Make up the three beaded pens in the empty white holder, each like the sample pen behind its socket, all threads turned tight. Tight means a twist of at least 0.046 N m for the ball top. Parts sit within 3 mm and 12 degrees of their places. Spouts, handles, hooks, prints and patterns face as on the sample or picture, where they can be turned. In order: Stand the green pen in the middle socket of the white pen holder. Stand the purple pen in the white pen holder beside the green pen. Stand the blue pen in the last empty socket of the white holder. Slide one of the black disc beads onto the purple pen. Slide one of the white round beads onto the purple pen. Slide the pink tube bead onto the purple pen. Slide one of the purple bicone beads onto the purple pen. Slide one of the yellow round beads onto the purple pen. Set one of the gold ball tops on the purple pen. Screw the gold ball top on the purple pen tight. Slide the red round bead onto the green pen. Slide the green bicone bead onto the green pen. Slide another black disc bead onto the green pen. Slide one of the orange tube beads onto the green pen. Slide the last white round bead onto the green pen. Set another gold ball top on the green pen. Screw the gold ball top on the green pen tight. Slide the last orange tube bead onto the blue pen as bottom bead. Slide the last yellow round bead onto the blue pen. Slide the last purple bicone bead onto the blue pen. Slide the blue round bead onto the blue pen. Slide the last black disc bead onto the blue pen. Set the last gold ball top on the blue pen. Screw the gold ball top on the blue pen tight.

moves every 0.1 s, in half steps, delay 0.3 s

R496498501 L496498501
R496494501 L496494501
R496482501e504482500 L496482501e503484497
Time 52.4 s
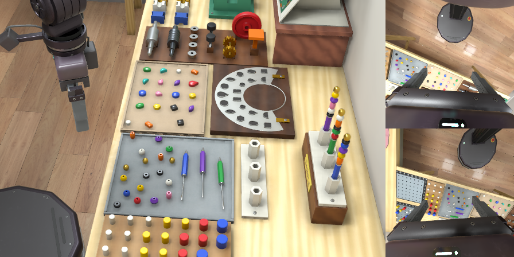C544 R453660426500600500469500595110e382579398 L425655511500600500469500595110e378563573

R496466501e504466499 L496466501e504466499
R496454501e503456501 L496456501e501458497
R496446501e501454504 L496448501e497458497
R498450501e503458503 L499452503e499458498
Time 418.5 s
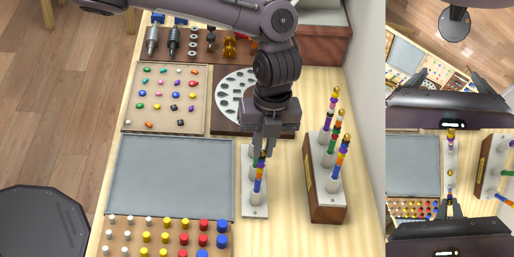C544 R540693430499600500600501506012e467601433 L431632524500600500457500590110e376539579

R496498501500606500500
R496498501500606500500
R494498501500608498500
R494498501498608499500
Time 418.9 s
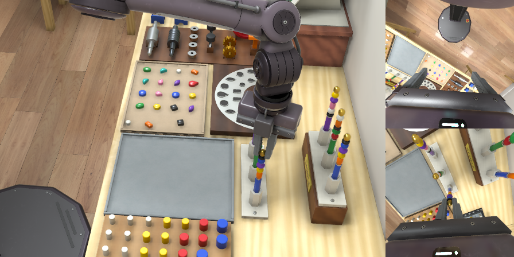C544 R540693430499600500576500435012e467605434 L431632524500600500457500590110e376539579

R494498499500608500500e506510515
R494498501500606500500
R494498501498606500500e505500511
R492498502498608500500 Le505500497
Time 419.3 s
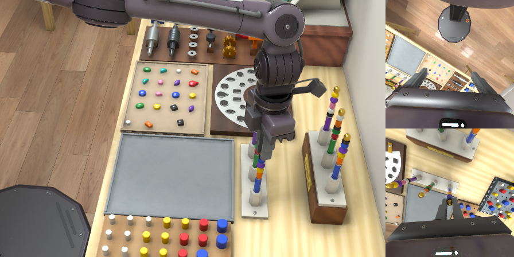C544 R540693430500600500503500400012e468607434 L431632524500600500457500590110e376539579

R492498502500608498500
R494500499500608498500
R494500499500606500500e502506510
R494498501500606500500 Le503502495
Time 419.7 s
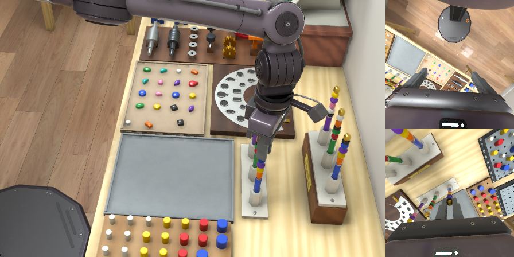C544 R540693430499600499436499423012e468606434 L431632524500600500457500590110e376539579

R492498502500606500500
R492500502500608500500e502504508
R492498502498608500500e503502505
R492498502498606500500e501504506 Le505500497
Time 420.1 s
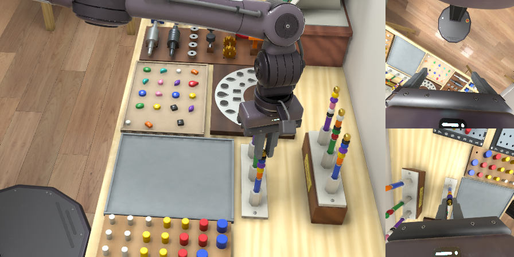C544 R540693430500600500400500495012e468607434 L431632524500600500457500590110e376539579

R492498502500606500500e502502510
R494500501500608500500e505502511
R493498504500608500500 Le507500496
R493498504500606498500
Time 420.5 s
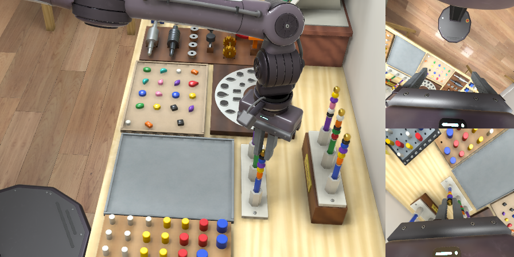C544 R540693430500600499428500570012e467607433 L431632524500600500457500590110e376540579

R494498501500606498500e501508506
R494498501500608500500e505504513
R495498503500608500511
R495498503500606500500
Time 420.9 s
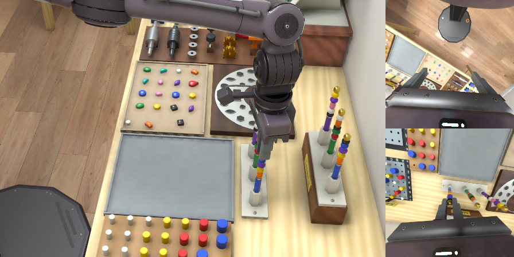C544 R540693430500600499513501599012e467607433 L431632524500600500457500590110e377539579

R494498501502592500500e505506511
R492498502500516500500
R492498502500434498500
R492496502502398500500
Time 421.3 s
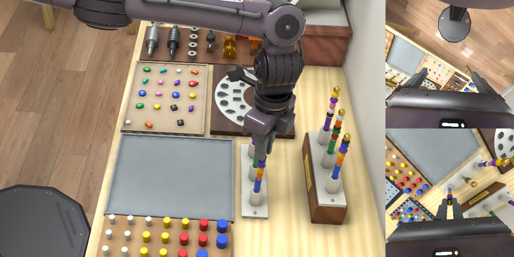C544 R540693430499600500579501561019e468608434 L431632524500600500457500590110e376540579

R494496499502392500500
R496496501500392500500
R494496499500394500500
R495496503500394500500
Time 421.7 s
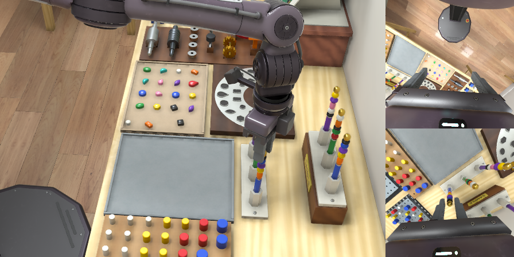C544 R540693430499600500537500593023e467606433 L431632524500600500457500590110e376540579

R494498501500392500500
R494498501500392500500
R494498499500392500500e506500507
R496498501500394500500
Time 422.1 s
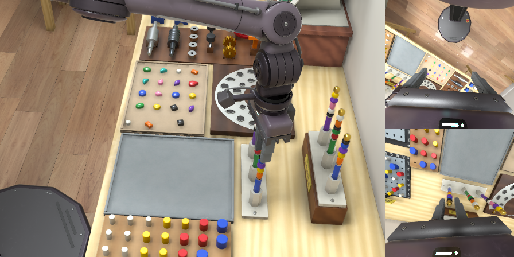C544 R540693430499600500456500590023e467603433 L431632524500600500457500590110e376540579

R496498499500394500500e506506509
R496496501502392500500e504510509
R494498501500394500500e504512509
R494498501500392500500
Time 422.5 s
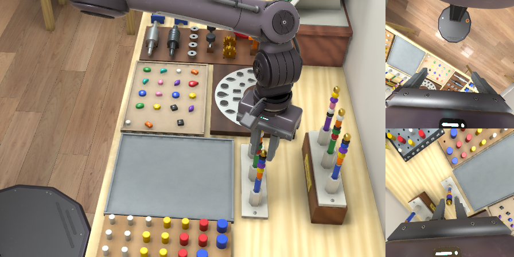C544 R540693430499600499404500529023e467602433 L431632524500600500457500590110e376540579

R496498501500392500500e507504511
R497496503500392500500
R494496501500394500500e502506510
R495496503502392500500e504510507
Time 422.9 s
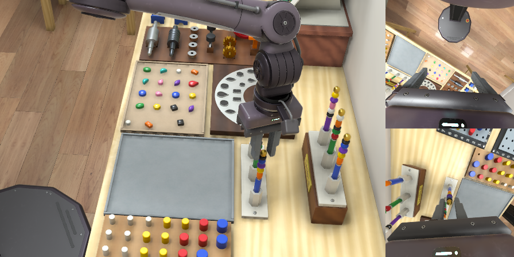C544 R540694430499600500414499448023e467603433 L431632524500600500457500590110e376539579

R494498501500392500500
R496498501500394500500e507504511
R494498501500394500500e504512509
R492498502500392500500
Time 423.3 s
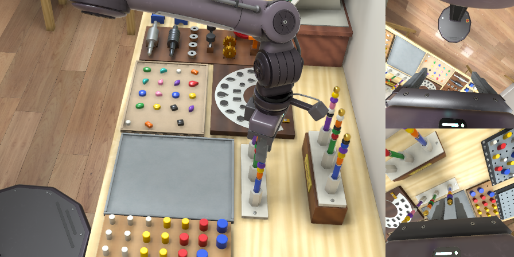C544 R540693430500600500480500402023e467602433 L431632524500600500457500590110e376539579

R494496501502392500500e502506508
R494496501502394500500
R492498502500394500484e502506510
R494496501500392500500e505502513 Le503504495
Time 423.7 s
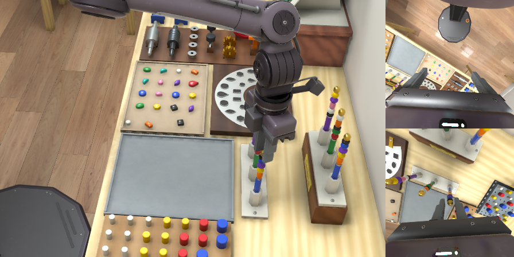C544 R540693430500600500567500426023e467602433 L431632524500600500457500590110e377539579

R494498499500400500500
R492498502500438500500
hold
R494498501500498500500
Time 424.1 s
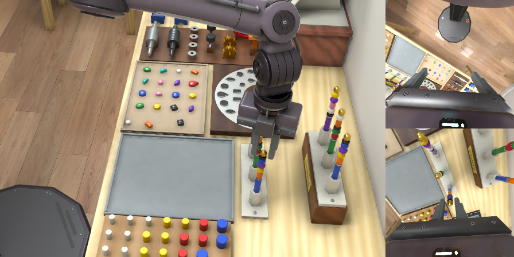C544 R540694430500600500599500488020e467601432 L431632524500600500457500590110e376540579

hold
hold
hold
R496496501500546500500
R496496501500592500500
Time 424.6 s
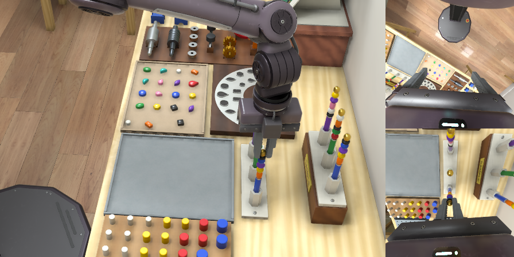C544 R540693430500600500600500506012e467601432 L431632524500600500457500590110e376539579

R494498501500606500500
R494498501498606500500
R494496501500608500500
R494496501500608500500
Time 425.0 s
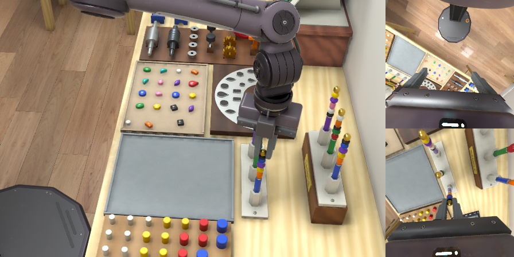C544 R540693430500600500588500452012e467603433 L431632524500600500457500590110e376539579

R494498501500606500500
R492498502500606498500e504512507
R492496502500608498500e501502506 Le505502495
R494498501500608500500e505502513
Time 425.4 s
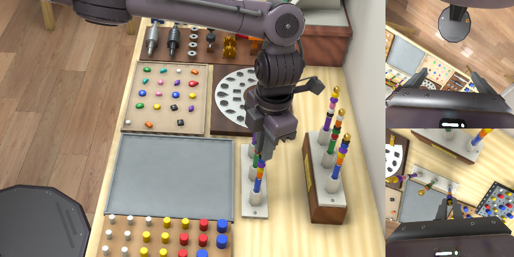C544 R540694430500600500514500401012e468607434 L431632524500600500457500590110e376539579

R494496501500606500500
R492496502500606500500e504502509
R492498502500608500500e502500510
R494496501500608498500e501506506
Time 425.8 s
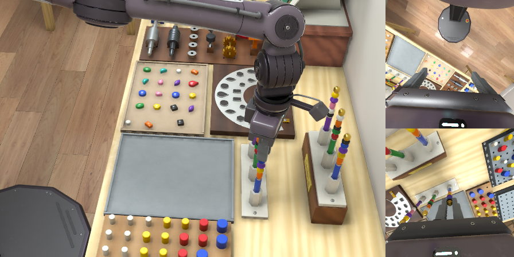C544 R540693430499600500437499423012e468607434 L431632524500600500457500590110e376540579

R492496502500608498500e501508504
R492498502500606500500e502502510
R494498501500608500500e505500511
R495496503500608500500
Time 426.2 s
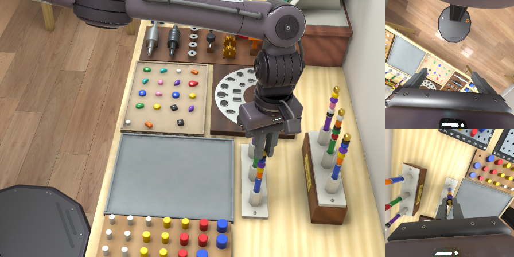C544 R540693430500600500401500484012e467607433 L431632524500600500457500590110e377539579

R492496502500608498500e502504508
R492498502500608498500e501502506 Le509496496
R492500502500606500500e504502509
R492498502500606500500e504506509
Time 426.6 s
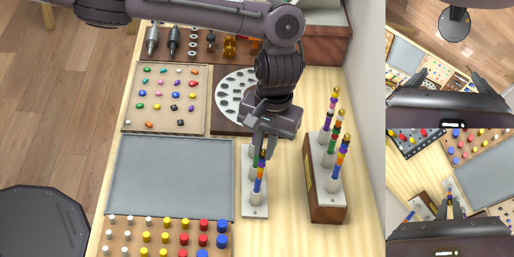C544 R540693430500600499422500562012e467607433 L431632524500600500457500590110e377539579

R492496502500608500500e505506511
R492498502500608500500e505504511
R493498504500608500500e505502511
R493496504500608500510e505506513
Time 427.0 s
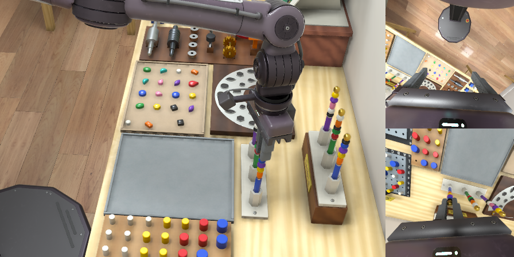C544 R540693430500600500493500600012e467607433 L431632524500600500457500590110e376539579

R495496503500608498500
R495496503500592498500
R492498502500516500500
R492498500502434500500
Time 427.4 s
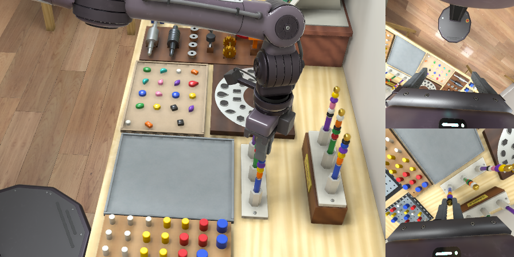C544 R540693430500600499569501573015e467608433 L431632524500600500457500590110e376540579

R494496501502398500500
R494496499500392500500
R494498501500392500500
R492498502500394500500e499486506
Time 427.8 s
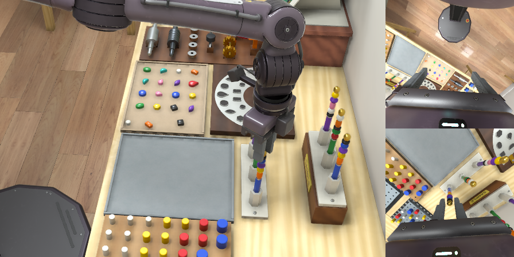C544 R540693430500600500546500589022e467607433 L431632524500600500457500590110e376540579

R494496501500392500500e502482508
R494496499500394500500
R494496501500394500500
R496498501500392500500e507502511
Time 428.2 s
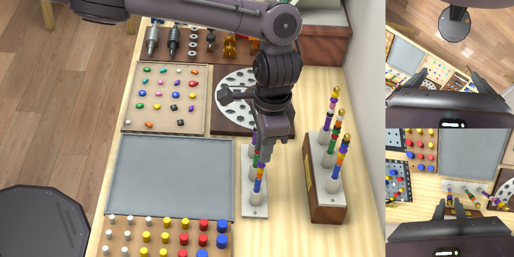C544 R540693430500600500456500590022e467604432 L431632524500600500457500590110e376540579

R496498501500392500500e504512516
R496498501500394500500
R494498501500394500500e504510509
R494496501500392500500
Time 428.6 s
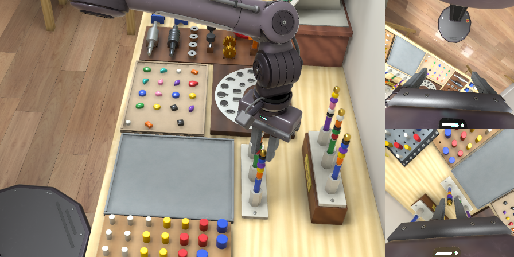C544 R540693430499600500404500529022e467603433 L431632524500600500457500590110e376540579

R494498499500392500500e502504510
R497496503502392500500
R495498503500394500500e504506509
R495498503500394500500
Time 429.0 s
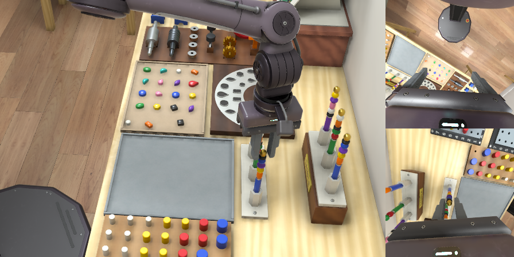C544 R540693430500600499409499458022e467603433 L431632524500600500457500590110e376539579

R494498499500392500500e502510510
R496496501500392500500
R494498501500394500500e504508509
R495496503502392500500
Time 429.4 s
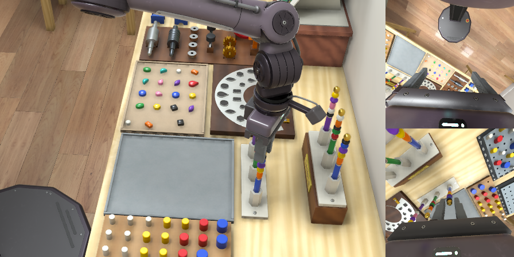C544 R540693430500600500480499402022e467603433 L431632524500600500457500590110e376539579

R494498499500392500500e504506507
R494496501500394500500
R492498502500394500500e502508510
R495496503500392500485e504506509 Le505500495
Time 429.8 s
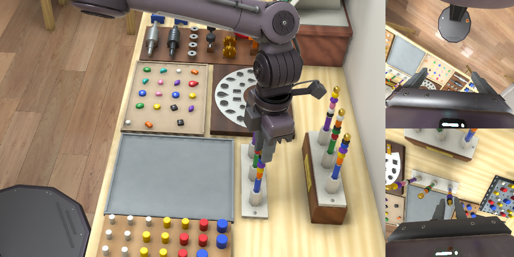C544 R540693430500600500550500414022e467602433 L431632524500600500457500590110e376540579

R494500499500392500500
R494498501500400500500
R494494501500440500500
R494496501500480500500
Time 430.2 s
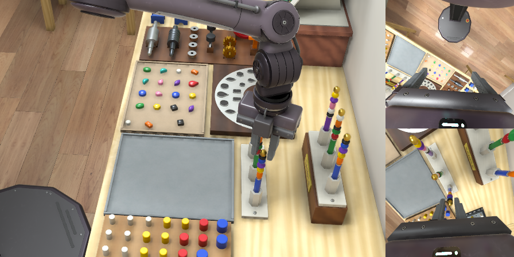C544 R540694430500600500599500488022e467602433 L431632524500600500457500590110e376540579

hold
hold
hold
hold
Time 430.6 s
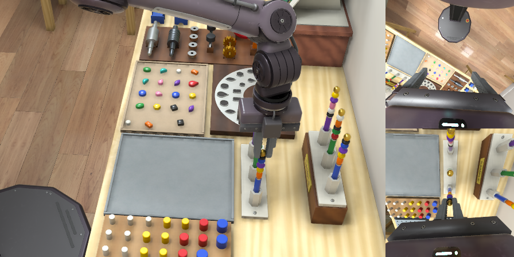C544 R540693430500600500600500506012e467600433 L431632524500600500457500590110e376539579

R494498501500546500500
R496498501500592500500
R496498501500606500500
R494498501500606500500
R494498501500608500500
R494498499500608500500
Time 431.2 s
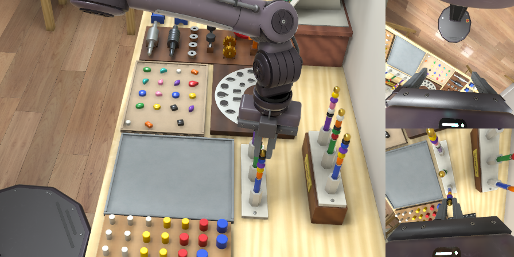C544 R540693430500600500592500461012e467603433 L431632524500600500457500590110e376539579

R492498502500606500500
R492498502500606500500
R494498501500608500500e505506513
R494498501500608500500
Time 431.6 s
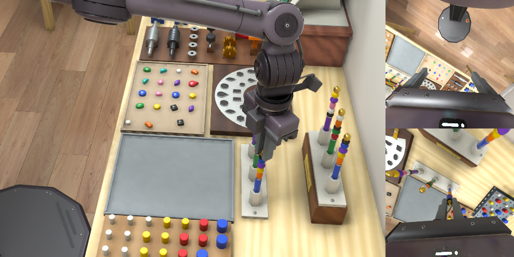C544 R540693430500600500534500406012e467607434 L431632524500600500457500590110e376539579

R492498502498606500500e505504511
R492498502500606500500e502502508
R492498502500606498500e501504504
R494498501500608498500e501504504
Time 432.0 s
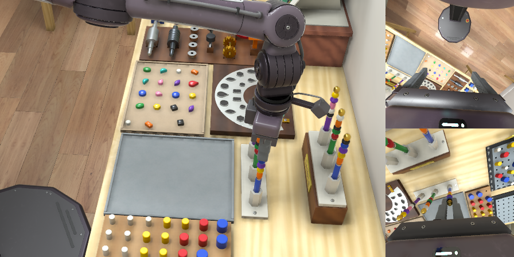C544 R540694430499600500445499417012e468607434 L431632524500600500457500590110e376540579

R494498501500608500500
R494496501500606500500e505504513
R492498502500606498500
R492498502500608498500e500504502
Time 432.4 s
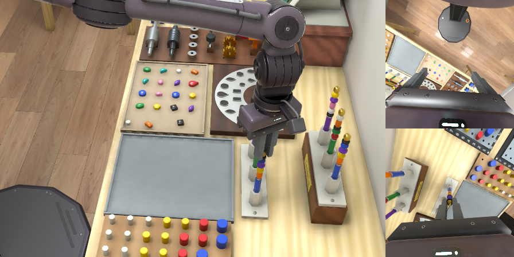C544 R540694430500600500403500474012e468608434 L431632524500600500457500590110e376540579

R492498502500608500500e505502513 Le505502497
R494498501500608500500e505502513
R492496502500608500500
R492498502500608500500e504506509
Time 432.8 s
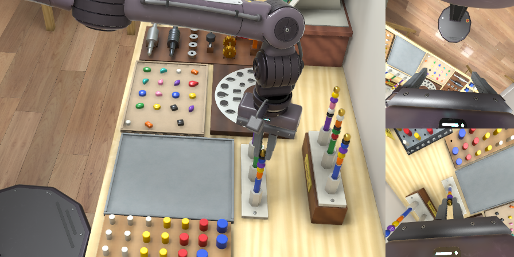C544 R540693430500600500416500554012e467607433 L431632524500600500457500590110e377539579

R492498502500606500500e504498507
R493496504500606500500e505502511
R495496503500608500500e506504515
R495498503500608500510
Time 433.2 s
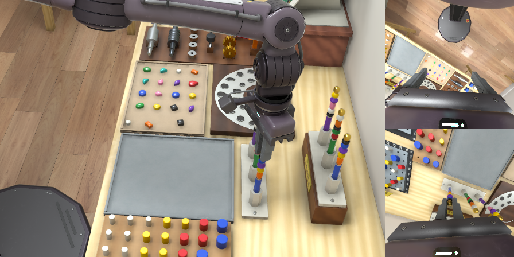C544 R540694430500600500493500600012e467607433 L431632524500600500457500590110e376539579

R495496503500608498500e506510509
R493498504500592498500
R492498502500518500500
R494498499500438500500
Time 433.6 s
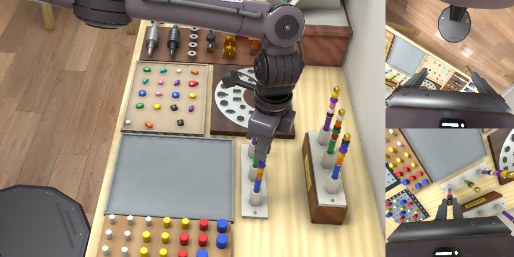C544 R540694430499600499561501579012e467608434 L431632524500600500457500590110e376540579

R494496501502402500500e501488504
R492496500502396500500
R492496500500396500500
R494498499500396500500
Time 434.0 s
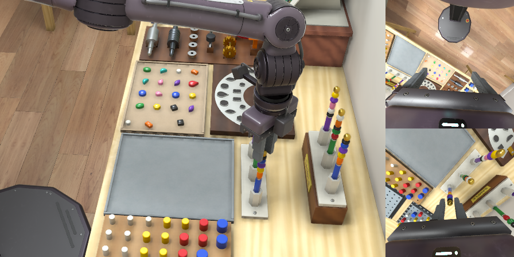C544 R540694430500600500548500588022e467607433 L431632524500600500457500590110e376540579

R497498503500396500500
R494498501500396500500
R494496501500396500500
R494496499500396500500e504502509
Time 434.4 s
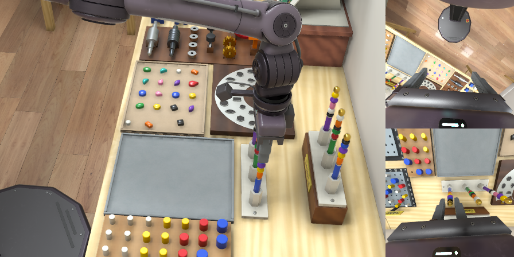C544 R540694430500600500470500595022e467604433 L431632524500600500457500590110e376540579

R496498501500396500500
R496500499500396500500e505508513
R497496503500396500500
R494496501500398500500e502504510
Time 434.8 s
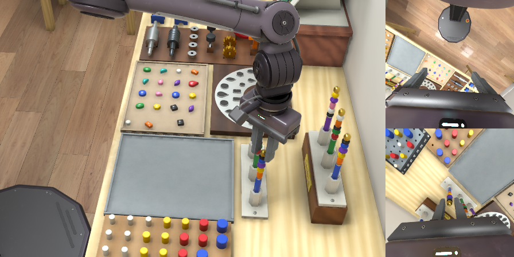C544 R540693430500600500415500553022e467602433 L431632524500600500457500590110e376539579

R494496501500396500500e504510509
R494498501500396500500
R496498501502396500500e506508509
R496498501500396500500
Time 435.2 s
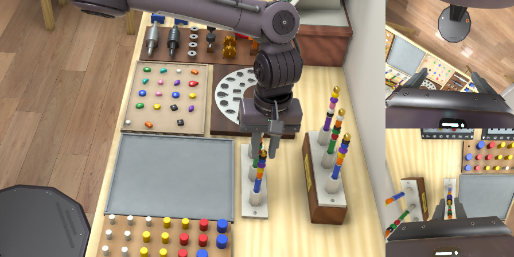C544 R540693430499600499406499467022e467603433 L431632524500600500457500590110e376539579

R494498501500396500500e503506512
R495496503500396500500
R494498501500398500500e504506509
R495496503502396500485e502510510
